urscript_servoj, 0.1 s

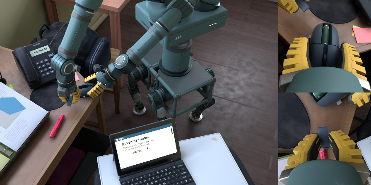R joints 62 38 -13 85 2 39 -30, 246 -711 810, 0 0 -100, 67 74 0, 17. L joints -61 108 25 40 43 15 85, 202 -609 781, -23 -82 -53, -96 26 0, 56. Torso joints 78. Camera 1178 -926 1830, -59 34 -73, 51 86 0
servoj([1.0822, 0.6631, -0.2199, 1.4822, 0.0267, 0.6768, -0.5189]) # right
rq_move(206) # right
servoj([-1.0559, 1.8858, 0.4441, 0.7013, 0.7535, 0.2554, 1.4818]) # left
rq_move(92) # left
set_torso([0.078])

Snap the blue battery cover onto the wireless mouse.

servoj([1.1196, 0.6363, -0.1633, 1.4941, -0.0275, 0.6900, -0.7102]) # right
rq_move(219) # right
servoj([-1.0570, 1.8858, 0.4426, 0.7006, 0.7534, 0.2555, 1.4832]) # left
rq_move(121) # left
